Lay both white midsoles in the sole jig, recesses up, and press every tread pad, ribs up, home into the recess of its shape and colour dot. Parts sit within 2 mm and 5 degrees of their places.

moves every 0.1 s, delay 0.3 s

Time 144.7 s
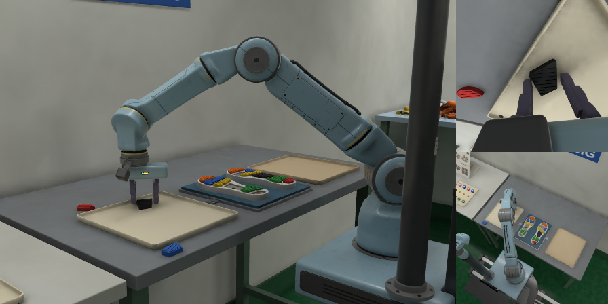C512 R445595542499600501599501511038e518507531

R503493501500499500500
R509485503500497500490
R523481507500493500500
R537482512500488500500
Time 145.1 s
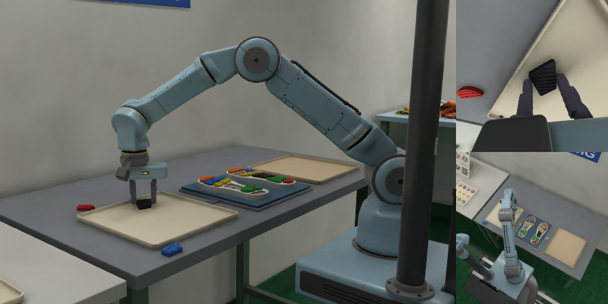C512 R446594542500600501599500512036e518507531

R547484516500484500500
R553486518500483500500
R556490518500482499500
R557492519500481499500
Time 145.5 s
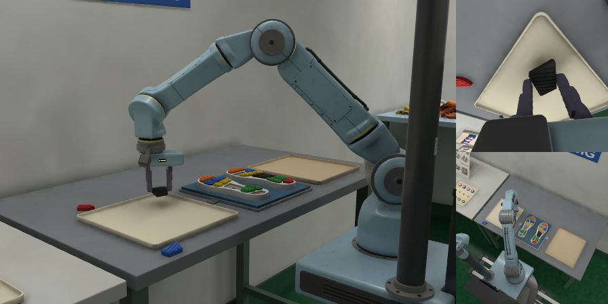C512 R460586547499600501596501528036e531495534

R555494519500482499500
R554496518501483499500
R547499515501484500500
R538502513500487500500
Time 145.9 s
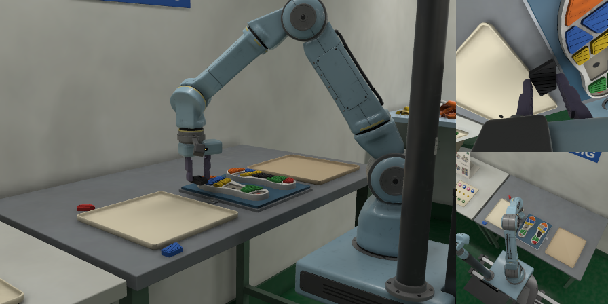C512 R484582555499600501585501553036e549483538

R523506508500493499500
R510509503500497499500
hold
R500502501
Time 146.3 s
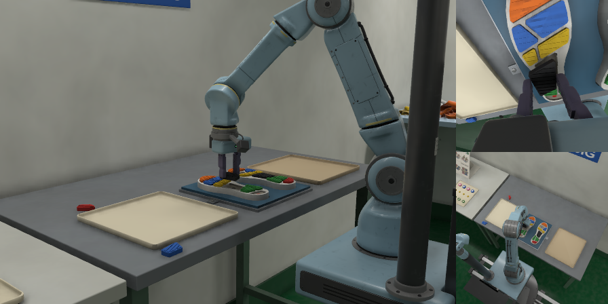C512 R501583560499600501573500568036e559478540

hold
R500500500
hold
hold
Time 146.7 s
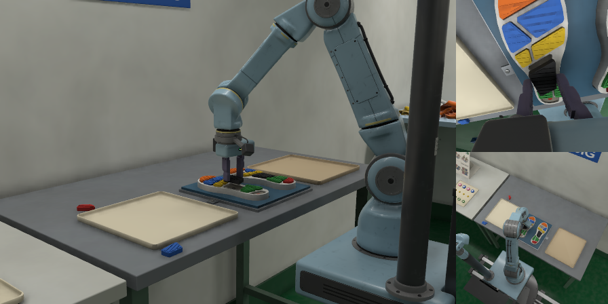C512 R501585560499600501573500569036e559479540

hold
R500504500
R500507500
R500507499
R500506499
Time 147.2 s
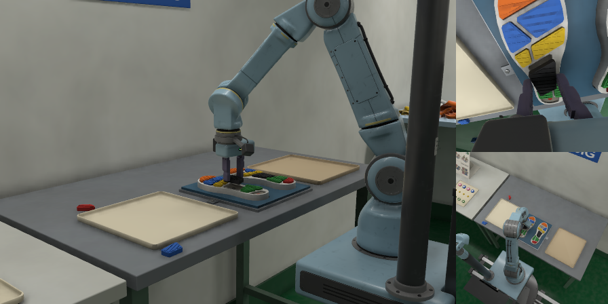C512 R502585560499600501573500569036e559479540

R500506500
R500505500
R500505500
R500506500
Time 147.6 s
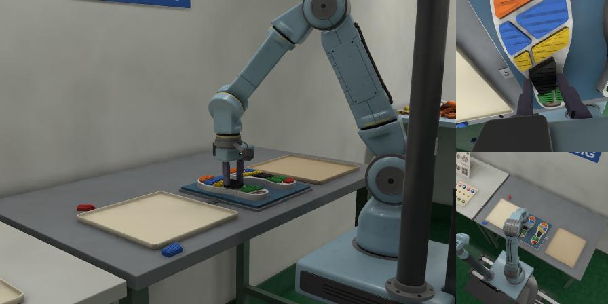C512 R501588560499600501573500569036e557480541

hold
hold
R500501499499500500514
R499500499499500500507
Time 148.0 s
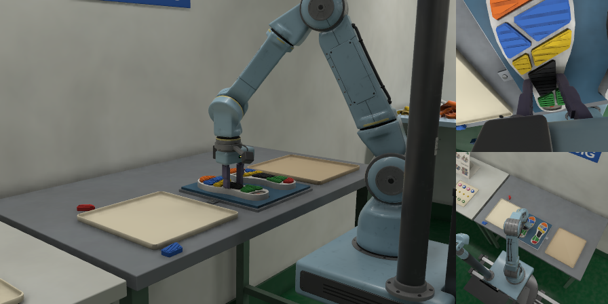C512 R502590560499600502573500569036e556480541

hold
hold
hold
hold
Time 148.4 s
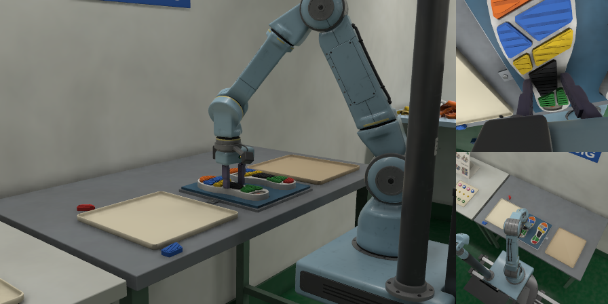C512 R501590560499600501573500569043e556480541

hold
R498492499500498500500
R494486498500494500500
R481485494499484499500
R468490490498472498506
R458493488498463497500
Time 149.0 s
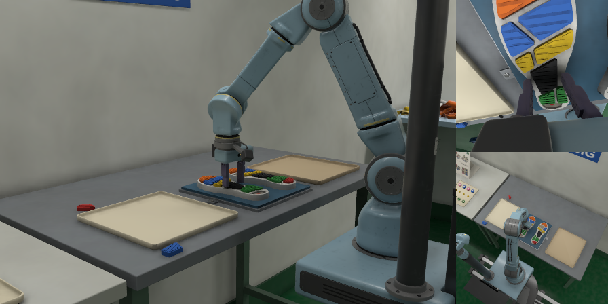C512 R501587559499600501571500570043e556480541

R455495487499460497500
R453497486499459497500
R452498486499457496500
R452499487500457496500
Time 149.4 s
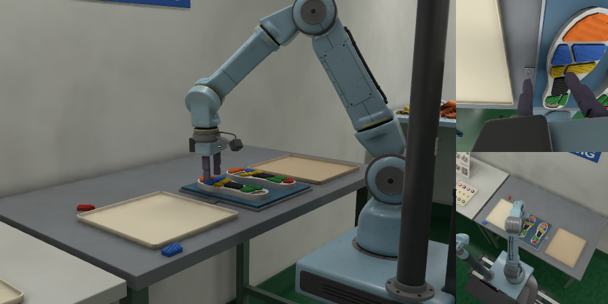C512 R486583555503600499534500594049e551483543

R452501486501458497500
R452501486501458497500
R452502487502457497500
R452503488503458498500
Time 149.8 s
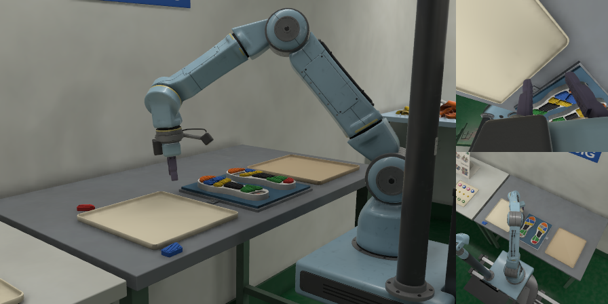C512 R465582549509600503471500596049e536493546

R452504487503458499500
R452506487503458499500
R454507488504461499500
R459509490503465500500
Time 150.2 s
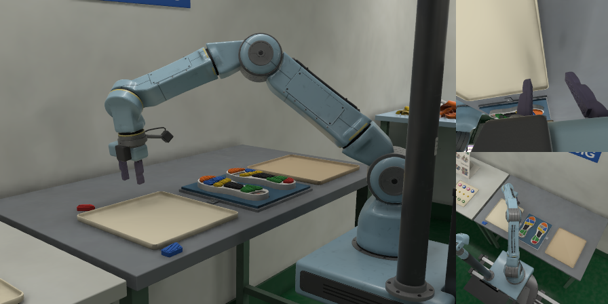C512 R444583544509599512420500560049e520507543

R467512492503472500500
R480512496502483501500
R491512497501492501500
R498507500
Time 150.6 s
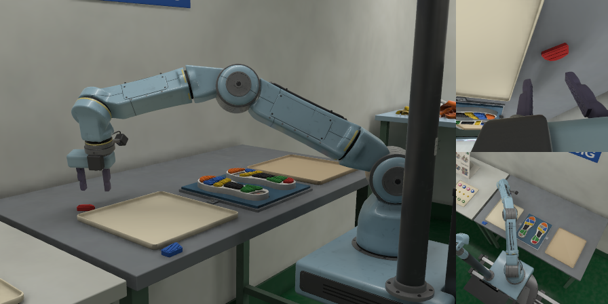C512 R424587539501598521400500504049e505528534

R499503500
hold
hold
hold
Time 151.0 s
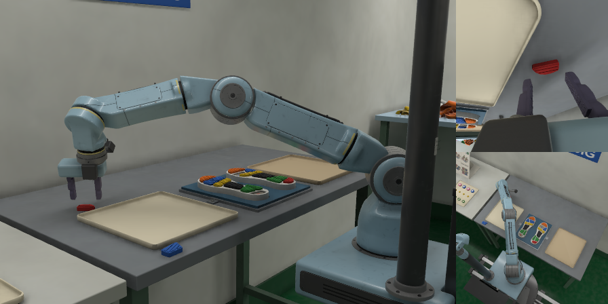C512 R422590538499598521400499497049e503531534

R500506500
R500512500
R500513500
R499509500500500500485
R499505500
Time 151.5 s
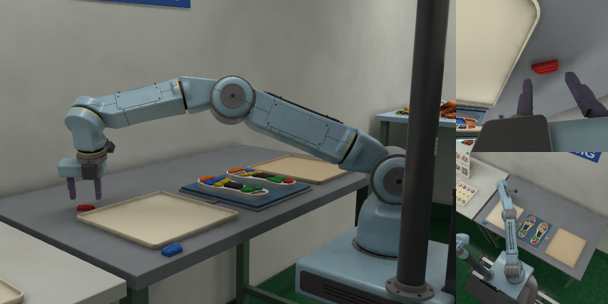C512 R422592538498598521400499497049e503532534

R498502500
hold
hold
hold
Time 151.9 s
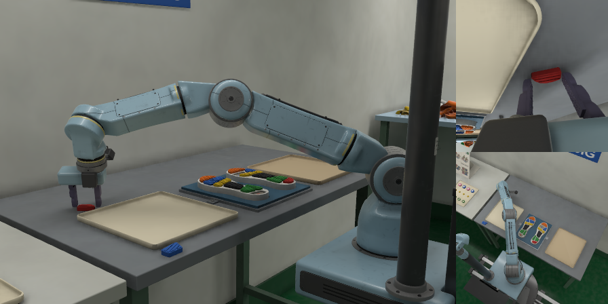C512 R421595538498598521400499497042e503533534

R500500500500500500490
hold
hold
R505493500500503500500
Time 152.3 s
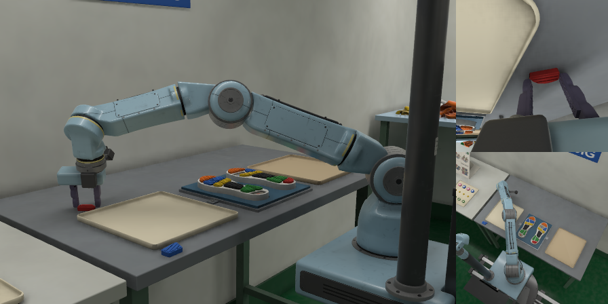C512 R421595538498598521400499497041e502534534

R511485501500508500500
R525482503500519500500
R539484504500529500500
R551485505499537499500
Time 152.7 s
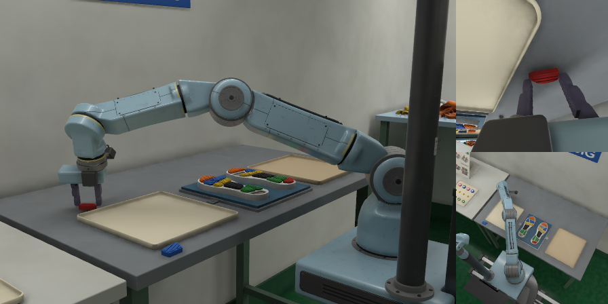C512 R423593538499598521400499500040e503532534

R557487505499541499500
R559489505500543499500e535458512
R560490504500544499500
R558492504500544499500
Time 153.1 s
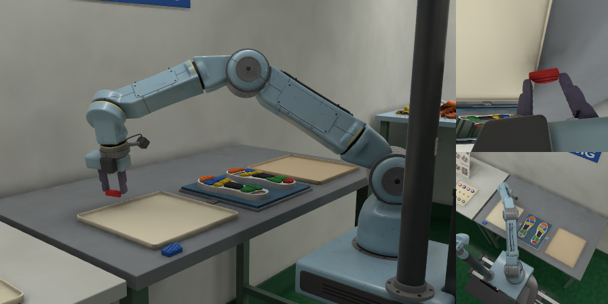C512 R440587540508598519410499544040e512516537

R559493504500544499500
R558494504500543500500
R558495504500544500500
R557496504500544499500
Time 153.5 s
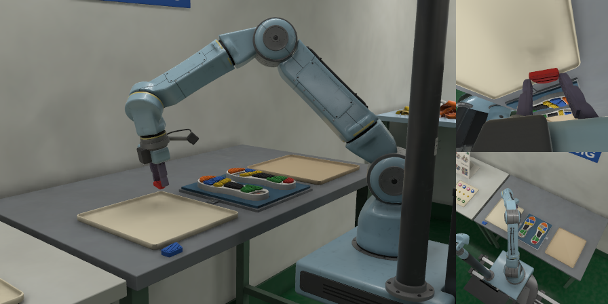C512 R466583542518598509456499590040e528499541

R556497504500543499500
R556499504500543500500
R554500504500542500500
R546502504500536500500
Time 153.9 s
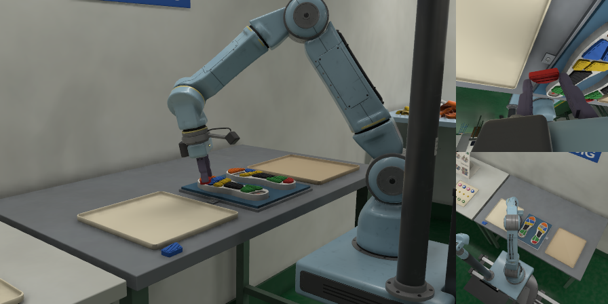C512 R491581543520598497520499598040e545486541

R537504503500529499500
R523507502500518499500
R510509501500508500500
R503507500
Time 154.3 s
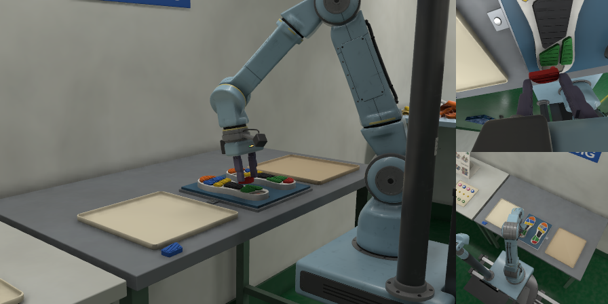C512 R513582545514598487570500571040e562477538

hold
hold
hold
hold
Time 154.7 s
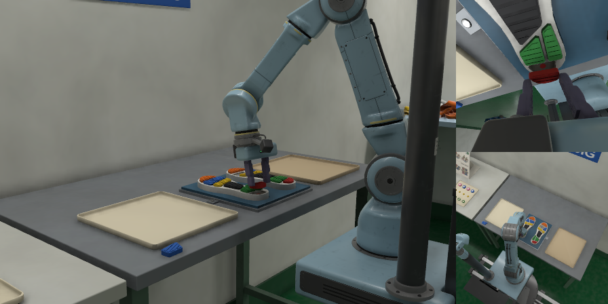C512 R517585545512598485578500562040e565476538

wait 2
R500504500
R500507500501500500500
R500508500
R501506500
R500505501
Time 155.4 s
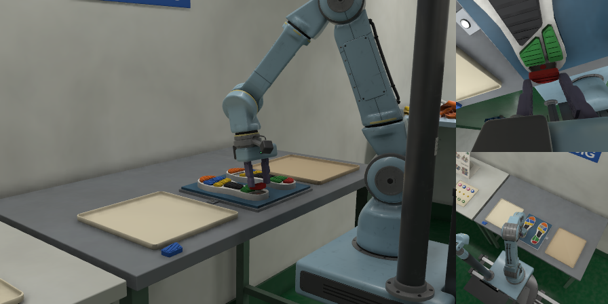C512 R517586545512598485578500562040e565476538

R500505500
R500506500
R500506500
hold
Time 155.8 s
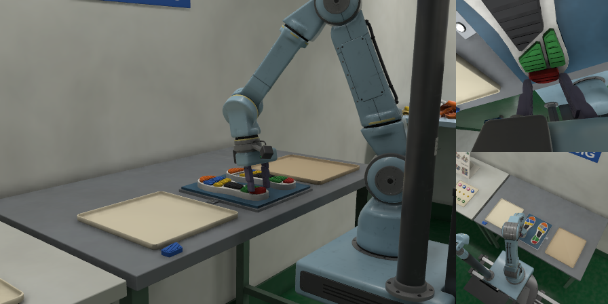C512 R517588545512598486578499562040e563477538

R499504501
hold
R499504501
R499503501500500500515
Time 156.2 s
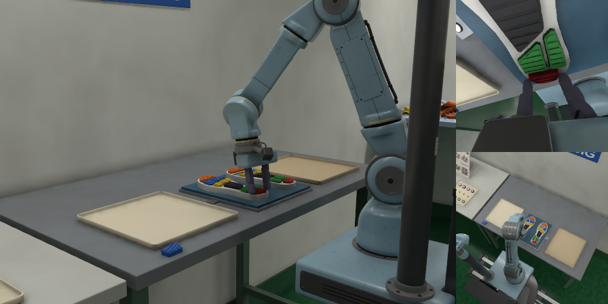C512 R517589545513598486578499562040e562477539

R499501500500500500507
R499498499
hold
hold
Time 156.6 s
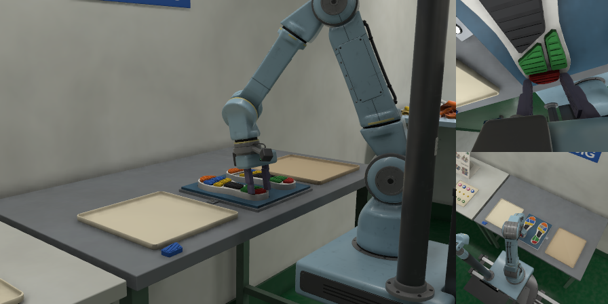C512 R517590545513598486578498563046e562478539

hold
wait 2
R498493497
R494487491500500501500
R486487478501501502500
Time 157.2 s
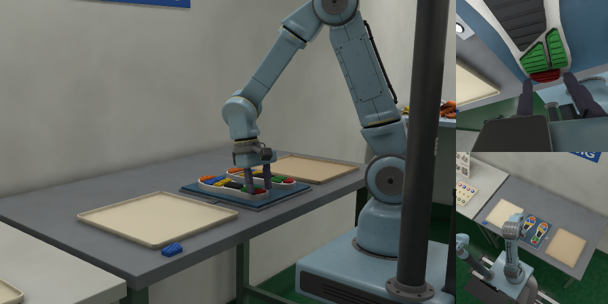C512 R517589545513598486578499562047e562477539

R477491464502503502504
R471493454503503502500
R468495450503503502500
R467497447503504503497
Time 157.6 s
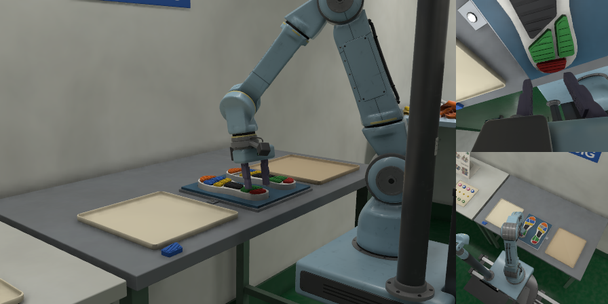C512 R514585540511598486579499562047e564476536

R467499447503504503500
R467500447503503503500
R466502447503503503500
R467502448503504503500
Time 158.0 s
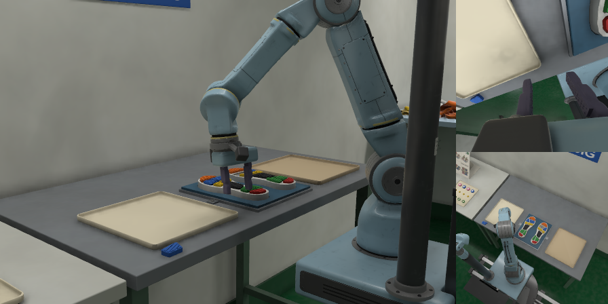C512 R500583519508599491582499557048e558478529

R467503448503504503500
R467505449503503503500
R469508451502503502500
R473510458502503502500
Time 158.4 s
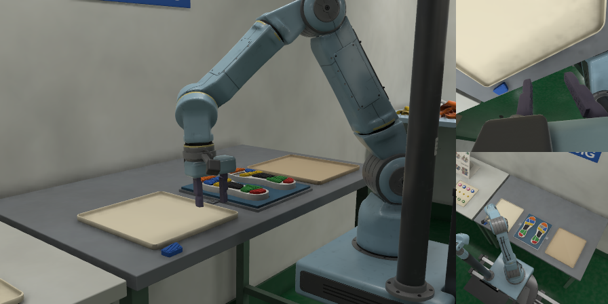C512 R486583496503600495585500553048e547484518

R478512467502502502500
R487513480
R495512492500501501500
R498507499
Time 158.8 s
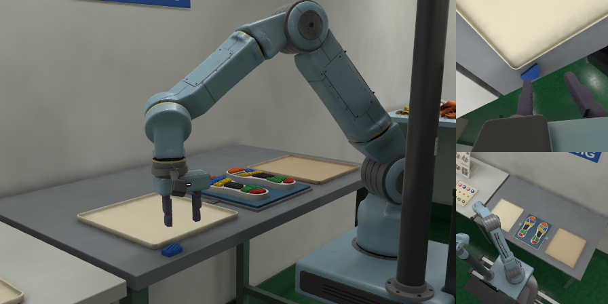C512 R472586475500600499587500549048e536493506

hold
hold
hold
hold
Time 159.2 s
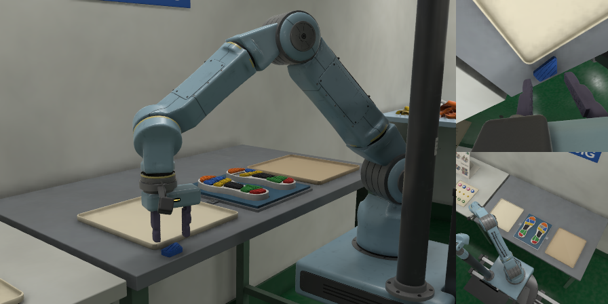C512 R469590470499600500588501547048e532497501

R500507500
R500513500
R500513500
R501508500500500500485
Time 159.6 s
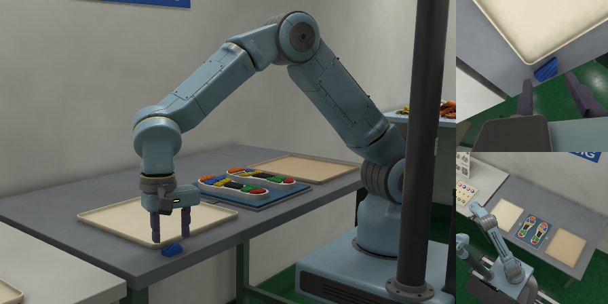C512 R469591470499600500588501547048e532497501

R502504501
hold
R501500501
hold
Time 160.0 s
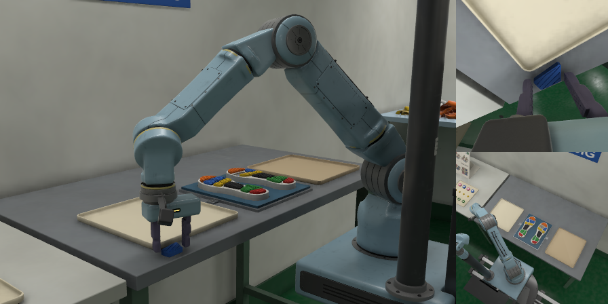C512 R469595470499600500588501547045e530499500

hold
R500500500500500500490
hold
hold
R500491501
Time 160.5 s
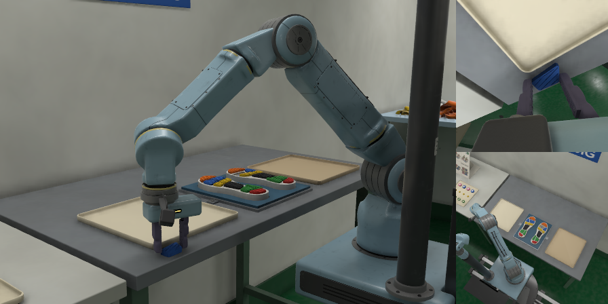C512 R469596470499600500588501547040e530499501

R502482506
R507481524500501500500
R512486544500502500500
R516489559500503500500
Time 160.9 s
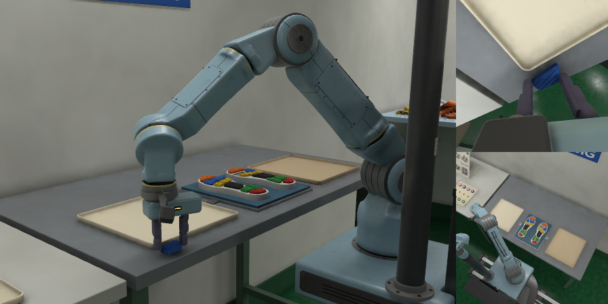C512 R469593470499600500588501547040e531498501

R518491565500503499500
R519492568500503499500
R519493567501503499500
R519494567501504500500
